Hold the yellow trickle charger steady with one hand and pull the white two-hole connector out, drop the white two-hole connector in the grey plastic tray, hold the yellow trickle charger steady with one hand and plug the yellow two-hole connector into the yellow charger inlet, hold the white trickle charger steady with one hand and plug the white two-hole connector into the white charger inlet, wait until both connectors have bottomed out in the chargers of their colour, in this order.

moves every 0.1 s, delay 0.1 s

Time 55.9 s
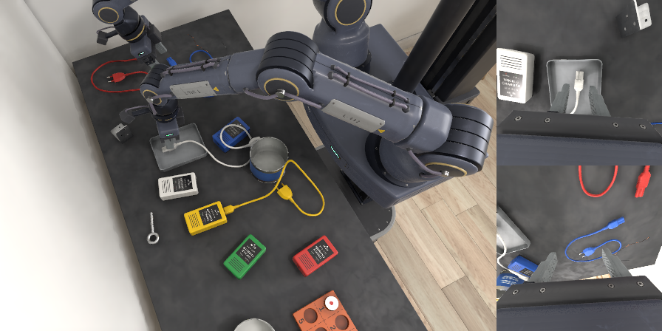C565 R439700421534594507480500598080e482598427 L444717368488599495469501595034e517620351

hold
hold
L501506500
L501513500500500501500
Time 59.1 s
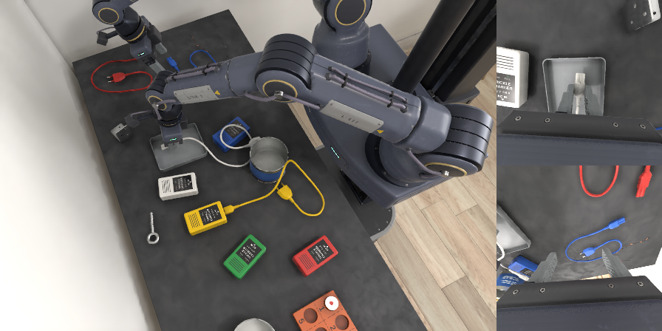C565 R439700421534594507480500598080e482598427 L445720368487599496470500595018e517620351

L517447498502501506500
L519446497503501506500
L520446496503501506500
R502500495 L519447496502501506500
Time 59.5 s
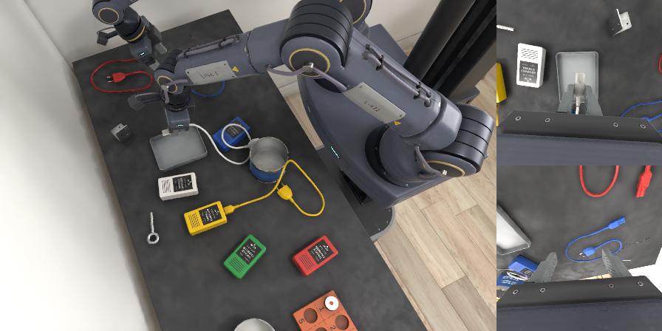C565 R439700421534594507480500598080e482598427 L451699368478598499472494596018e527598348

R503501487 L519447496502501506500
R506503475 L519446497503501506500
R508506462 L519445497503501506500
R509508453 L519446497502501506500
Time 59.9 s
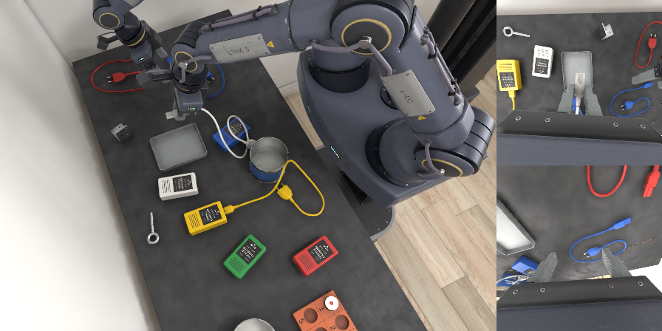C565 R440701416534594507480500598080e482598424 L459677366469595503474488596018e542581342

R509508449 L519446497502501506500
R510508448 L519447496503501506500
R510508447 L520446495502501506500
R510508448 L520449492501500506500
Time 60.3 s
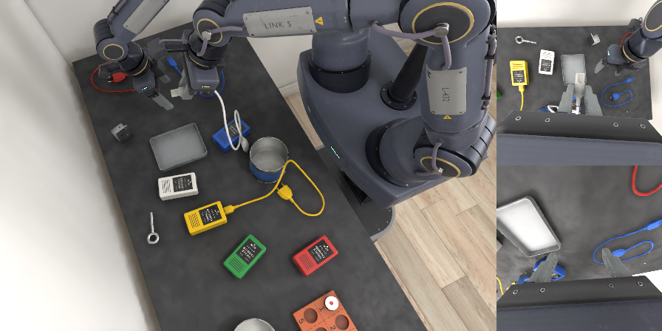C565 R443705395534594507480500598080e481601414 L466654365460591507477482596018e558570335

R510508448 L521449488501500506500
R510509449 L523454479500500506500
R509509448 L524459471499500505500
R510508448 L524467463497500504500
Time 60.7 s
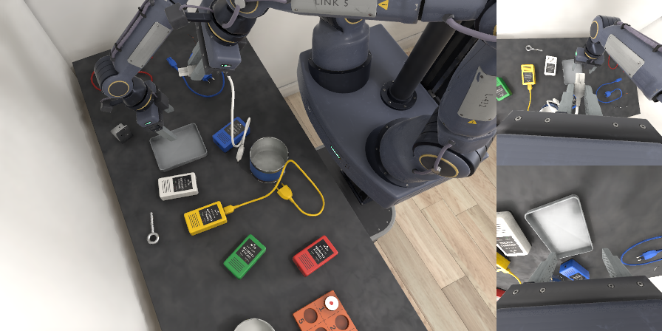C565 R447709373534594507480499598080e481605402 L475633360452587509479479595018e575564327

R510508447 L523477455495500503500
R509508450 L522489450494499502500
R509508453 L520500449493499501500
R508507461 L517514452493499500500
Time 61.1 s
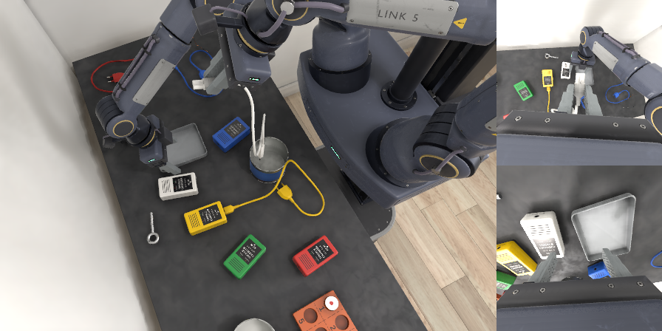C565 R451713351534594507480499598080e482613388 L484623342447585504480483597018e590563316

R506505471 L513530459493499499500
R503502484 L507543474494499497500
R501500494 L502550490496499497500
L498553502498500497500
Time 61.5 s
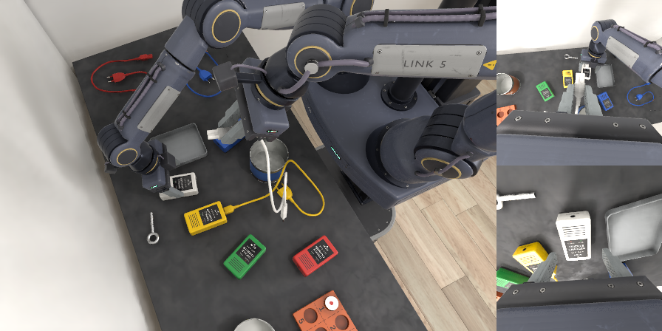C565 R454715338534594507480499598080e483620381 L489634324449586495479493597018e594564312

L496554509499500496500
L494554513499501496500
L494553516500501497500
L494553516500501497500
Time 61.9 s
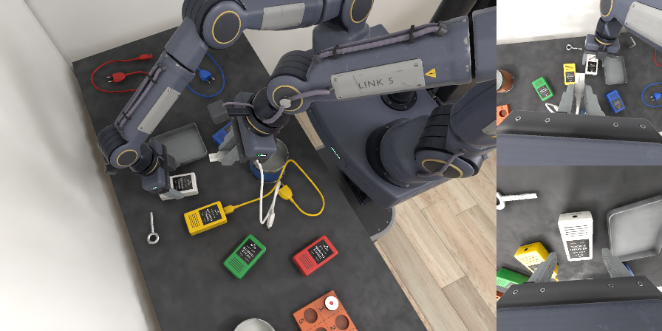C565 R454715338534594507480500598080e483620380 L487657327453588493479496598018e580564318

L494552516500500497500
L494552515500500497500
L493553516500501497500
L493553516500501496500
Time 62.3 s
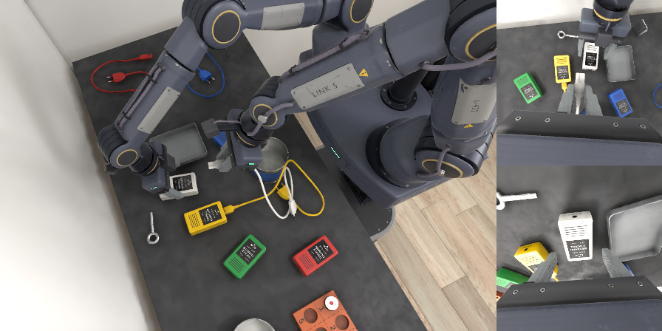C565 R453715338534594507480500598080e483620380 L484680333458590493479497598018e561568329

L493553515500501496500
L494551515500501497500
L494550515500501497500
L495541513
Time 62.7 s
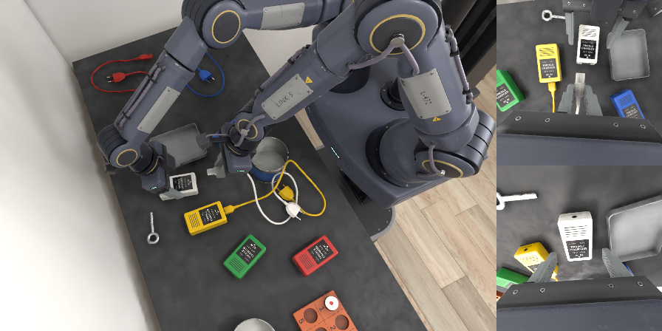C565 R453715338534594507480500598080e483620381 L481703339463593494480499598018e542580341

L497528508500500499500
L499516505500500499500
L500507502
hold
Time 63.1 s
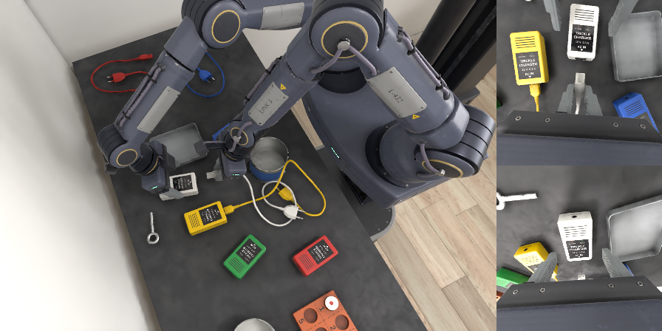C565 R453715338534594507480500598080e483620381 L479717343465594494480500598018e533590348

hold
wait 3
R501500501
hold
hold
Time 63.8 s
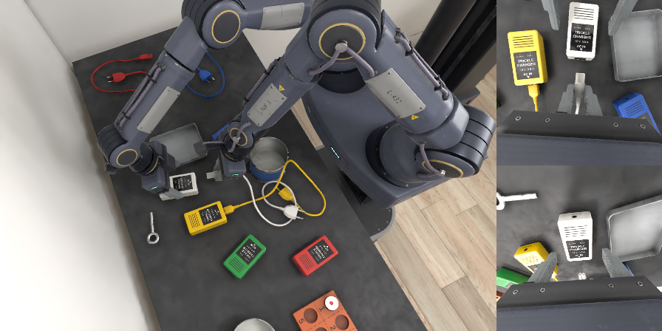C565 R453715338534594507480500598080e483620381 L479717343465594494481499598018e533591348

hold
R500507499 L499503500
R500516498 L497508499
R500520499 L494513498
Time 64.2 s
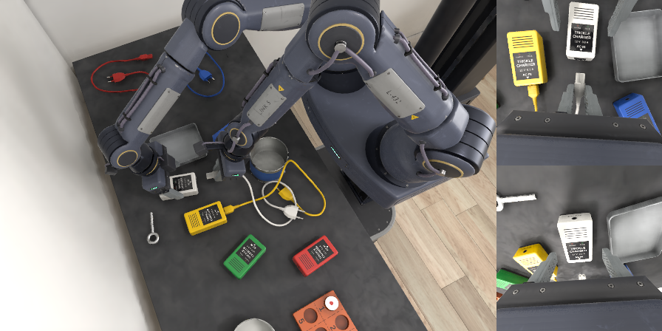C565 R453717338534594507480500598080e483621380 L479718343465594494481500598018e532591348

R500517499 L493514497
R500515500 L494512498500499500500
R501513500 L495509499
R501508500 L498505499
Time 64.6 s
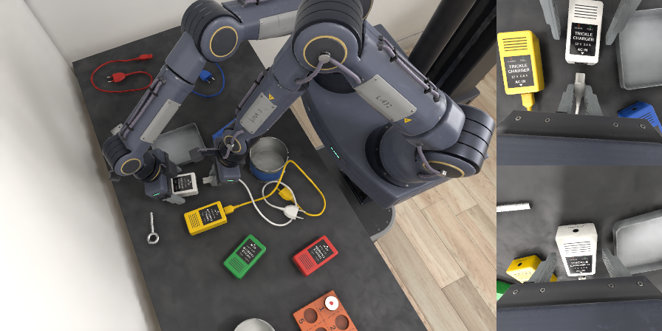C565 R453725338534594507480500598080e482627379 L475724342466594493480500598018e528596348

hold
hold
R501499500500499500460
R501499500500499500460
R501499500500500500460
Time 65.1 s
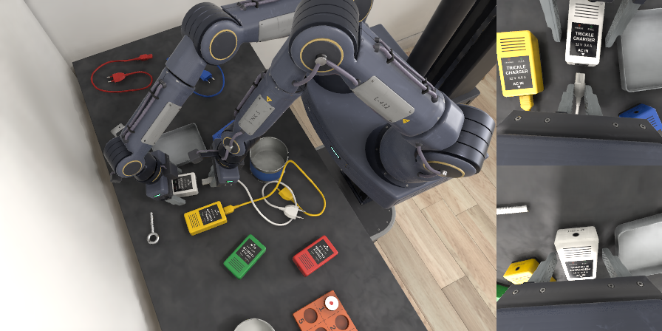C565 R453726338534594507480500598080e482629378 L475724342466594493480500598018e527598348

R502499501500500500460
R502499501500500500460
R501499500500500500490
R501499500500500500490
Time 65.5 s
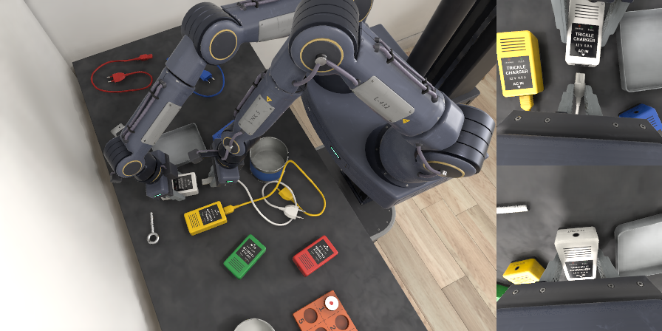C565 R453726338534594507480500598055e482628379 L475724342466594493480500598018e527597348

R501499500500500500490
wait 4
L497499500
L493499499500500501500
L493500499
L494500499
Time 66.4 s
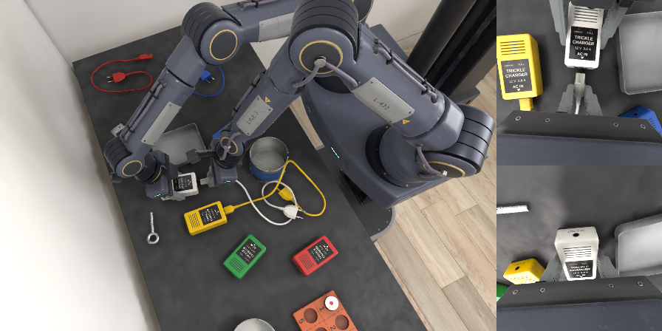C565 R453726338534594507480500598055e482629379 L473724342465594493480500598018e527598347

L494499499
L495499499
L495499499
R503499501500500500500 L494499499
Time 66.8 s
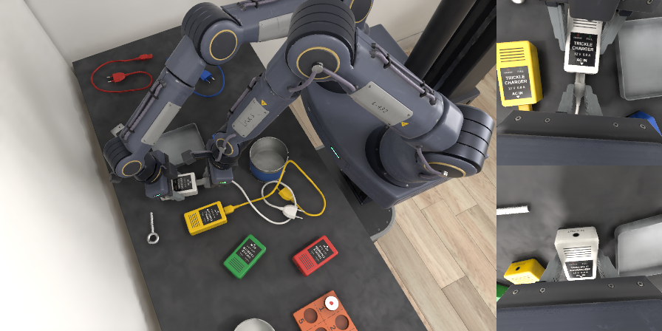C565 R452726338533594507480500598055e482629379 L471725342466594493480500598018e526599346

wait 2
L496499499
hold
L497499499
L500499499
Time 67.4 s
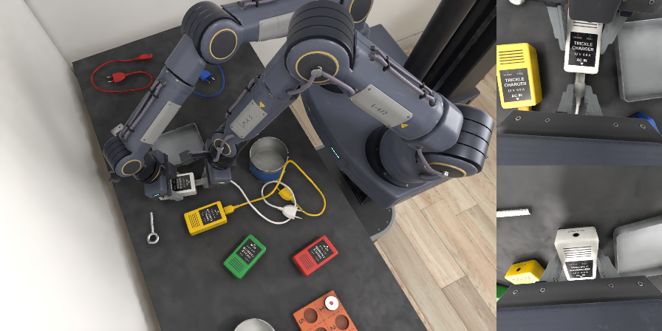C565 R452726338532595507480500598055e482628379 L470725342466594493480500598018e525599345

L503499500
L504498500
hold
L499498500
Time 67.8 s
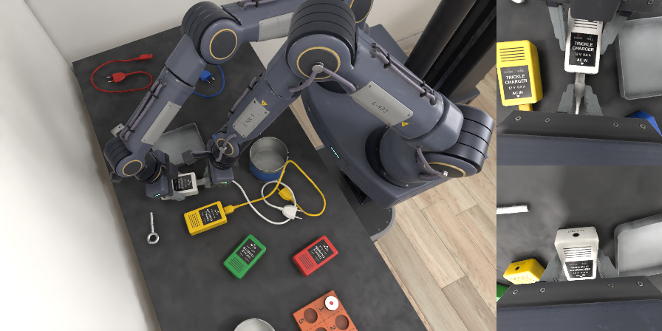C565 R453726338533594507480500598055e482628379 L472724342465594493480499598018e526598346

L496499499
L494499499
L494499499
R504500500
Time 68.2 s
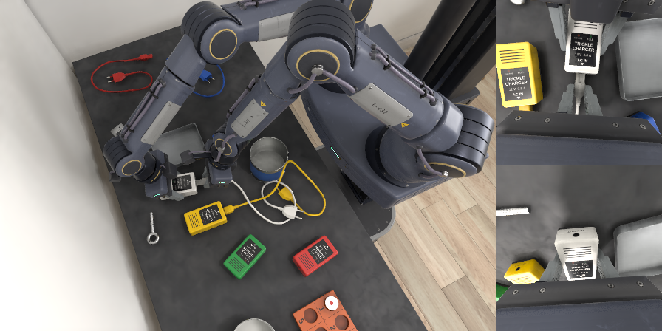C565 R452726338532594507480500598055e482628379 L471724341466594493480500598018e526599345

hold
hold
L500499500
L503499501
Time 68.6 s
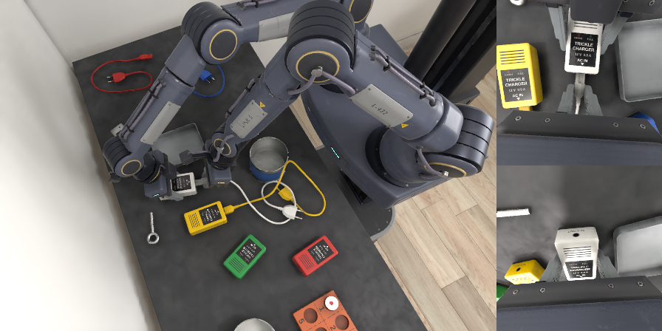C565 R452726338532594507480500598055e482628379 L471724341466594493480500598018e526599344

L503499501
hold
L499499500
L497499500
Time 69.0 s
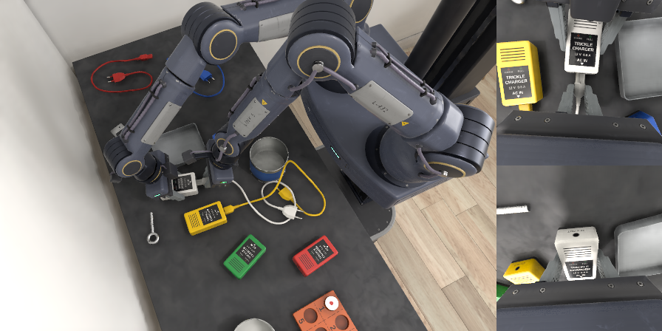C565 R453726338533594507480500598055e482628379 L471724342465594493480500598018e526598346

L495499499
L494499499
hold
hold
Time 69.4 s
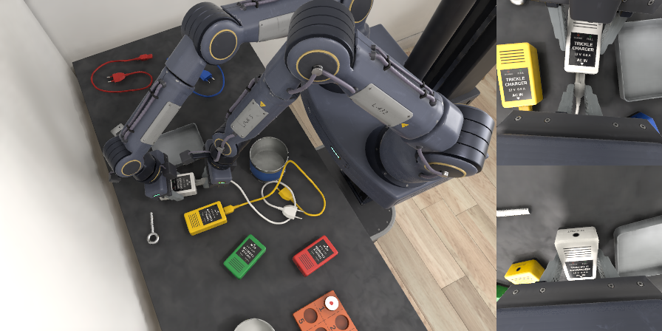C565 R452726338532594507480500598055e482629379 L471724341466594493480500598018e526599345

hold
L500499500
L503499501
L504500501
L502501501
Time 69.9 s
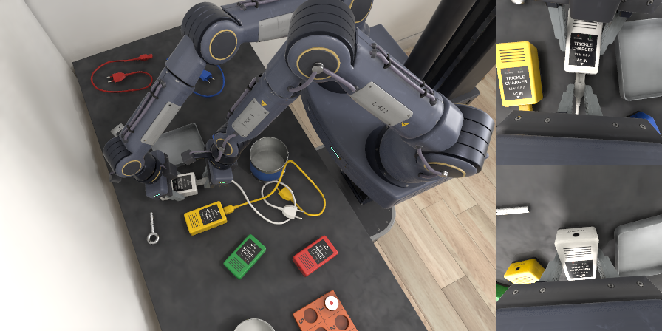C565 R453726338533594507480500598055e482628379 L471724342465594493480499598018e526599346

L499501499
L497501498
L495500498
L496499499
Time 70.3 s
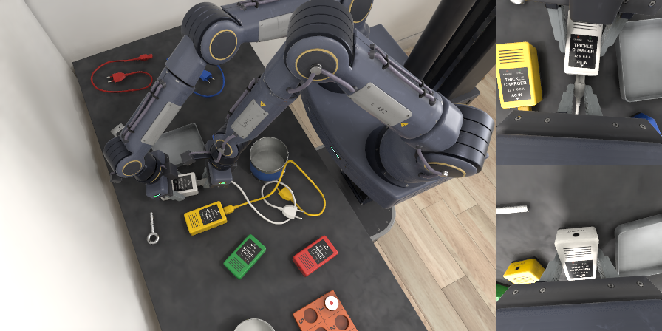C565 R453726338534594507480500598055e482629379 L471725341465594493480499598018e526599346

L497499500
L498499500
hold
hold
R505500501500500499500 L496498500
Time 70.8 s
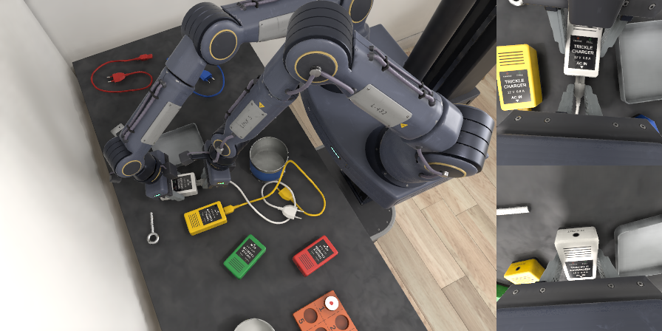C565 R452726338533594507480500598055e482629379 L470725341466594493480500598018e525599345

R506500501 L494497500500500502500
R508501501501500498500 L491497500
R508501500501500498500 L489496499501500503500
R510501500501500497500 L485495499
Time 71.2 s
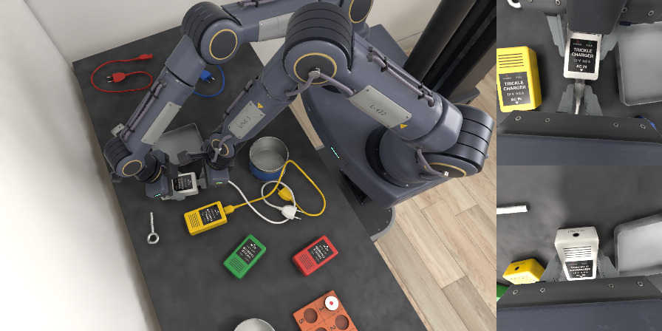C565 R453726338534594507480500598055e482628379 L469725341466594493480500598018e525600345

R512501501 L482495498501501504500
L483495499
R513502501 L486495499500500505500
R511501500500499497500 L492496499
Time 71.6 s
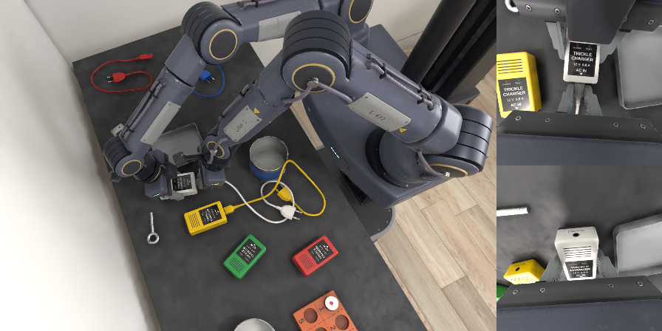C565 R452726338533594507480499598055e482628379 L467725341467594494480499598018e524600341

R510501500 L496497500500500504500
R511502500 L491497499
R512502501501500497500 L486495499500500504500
L485495499
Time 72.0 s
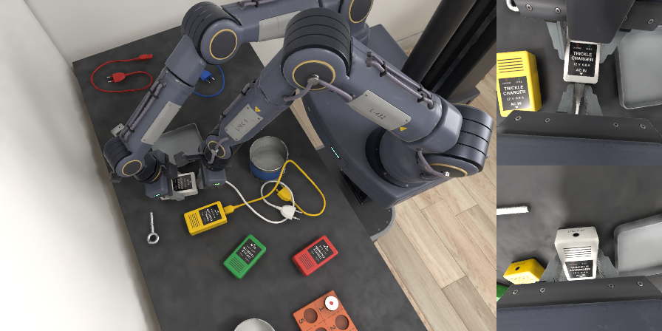C565 R452726338533594507480500598055e482628379 L467725341466594494480499598018e524600342

R513502501
R512502500 L492496499500500504500
R509501500500500498500 L496498499500500503500
R506501500 L499499500
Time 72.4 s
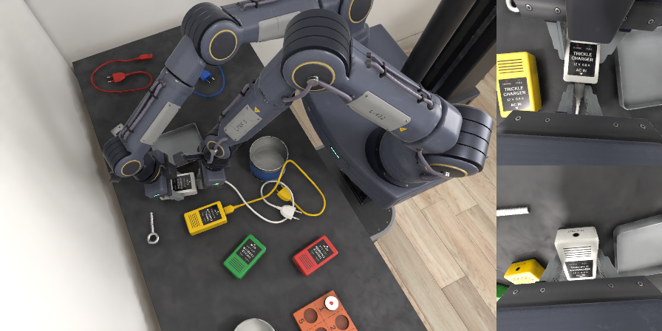C565 R452726338534594507480500598055e482629379 L467725341467594494480499598018e524600342

R503500500500500500500 L500499500499500502500
L500499500
L500499500500500501500
hold
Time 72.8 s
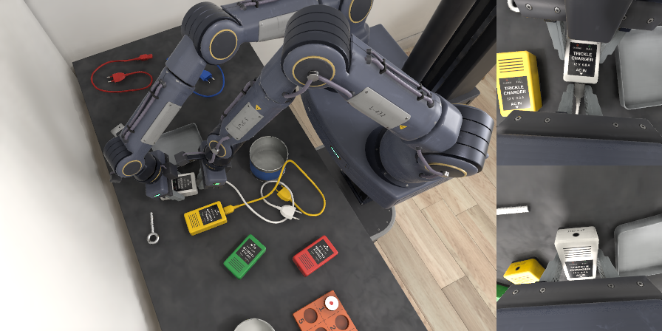C565 R453726338533594507480500598055e482628379 L467725341465594493480500598018e524600344

hold
R506501501500500498500 L497497501500500502500
R510501501501500497500 L494495501501500503500
R511502501501499497500 L488494500
R512502501 L483494499
R513502501501500496500 L483494499500501505500
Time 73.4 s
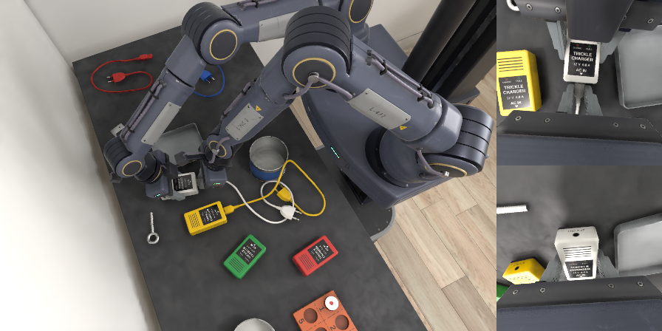C565 R453726338534594507480499598055e482629378 L467725341466594494480499598018e524600343

hold
R513502500501500497500 L490496499500500505500
R509501500500499498500 L494498499500500504500
R507501500500500499500 L497499499500500503500
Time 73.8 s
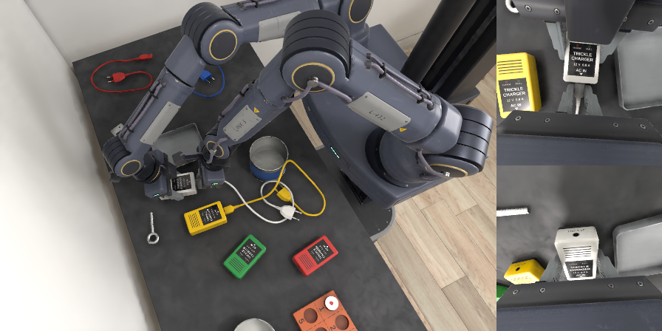C565 R452726338533594507480499598055e482628379 L467725341467594494480499598018e524600342

R504500500 L499499499499500502500
R504500500500500499500 L500499500
hold
L499499500
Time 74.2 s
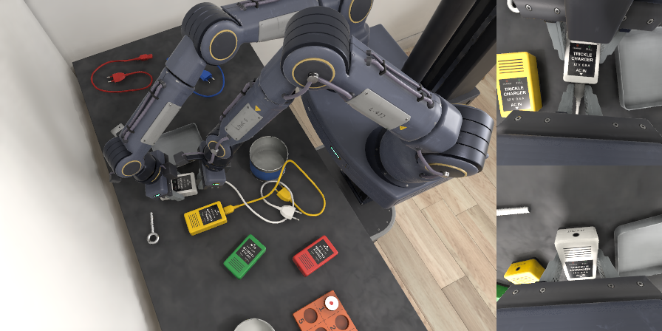C565 R452726338533594507480500598055e482629379 L467725341466594493480500598018e524600343

hold
R503500500500500500525 L500499500500500501522
hold
hold
L499499500
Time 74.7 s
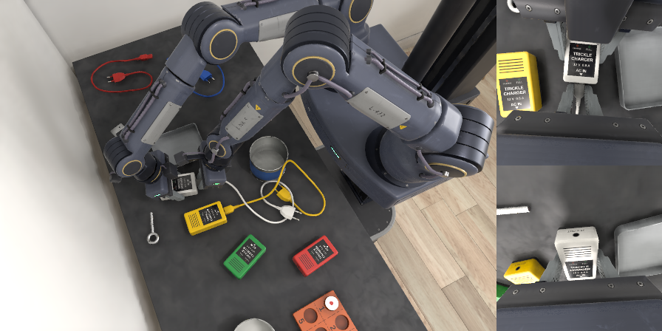C565 R453726338533594507480500598059e482628379 L467725341465593493480500598026e524600344

hold
hold
R501497501 L502498500
R501490501 L502492500
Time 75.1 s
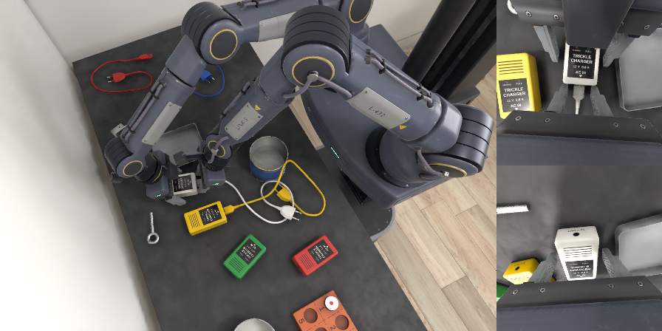C565 R453726338533594507480500598080e482628379 L467725341465593493480500598040e524601344

R501480500 L502484500
R502467500 L504474501
R503456501 L508466502
R503452503 L515462504e523471488
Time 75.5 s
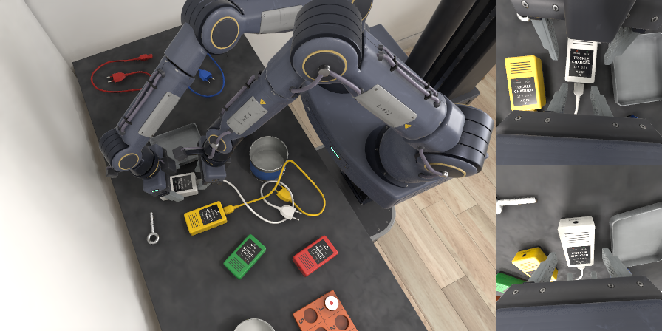C565 R453716338533594507480500598080e483622380 L467717341465593493480500598040e527596343

R504454503 L521461506e527469490
R504463502 L524464506e528471494
R503476501 L523470506e526477497
R502489501 L517478504e520484497
